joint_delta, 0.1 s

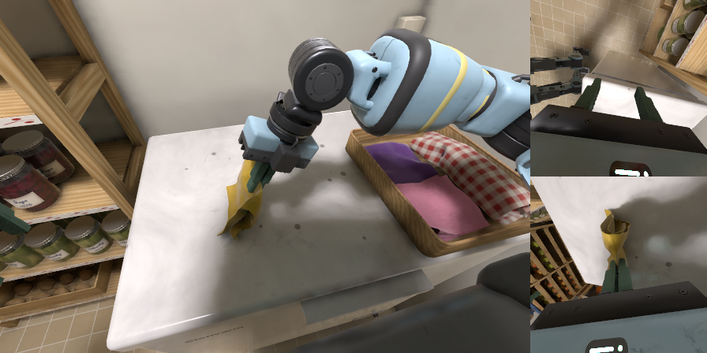R joints 122 40 -81 114 100 -75 76, 458 -70 96, 0 41 -91, -1 -91 -41, 3. L joints 137 61 -85 126 -72 101 -23, 399 262 142, 0 0 -100, 100 -1 0, 60. Torso joints 349. Base. Camera 210 -21 398, 65 -18 -74, -26 -96 0

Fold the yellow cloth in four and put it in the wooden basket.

R477541507516502517469497 B500500500
